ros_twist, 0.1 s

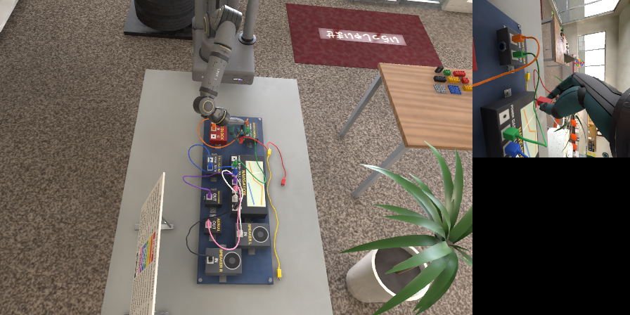R 554 112 157, 46 31 -83, -46 89 8, 2, tips 15 29 104, 13 49 105, 6 38 52. Base. Camera 1259 -26 1184, -51 10 -85, 1 99 11

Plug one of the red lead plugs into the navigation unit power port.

twist: {linear: {x: 0.036, y: -0.020, z: -0.117}, angular: {x: -0.03, y: -0.08, z: 0.04}}
gripper: {position: 0.000}
thumb: {thumb_x: 0.000, thumb_y: 0.000, thumb_z: 0.000}
index: {index_x: 0.000, index_y: 0.000, index_z: 0.000}
middle: {middle_x: 0.000, middle_y: 0.000, middle_z: 0.000}
cmd_vel: {linear: {x: 0.000, y: 0.000}, angular: {z: 0.00}}
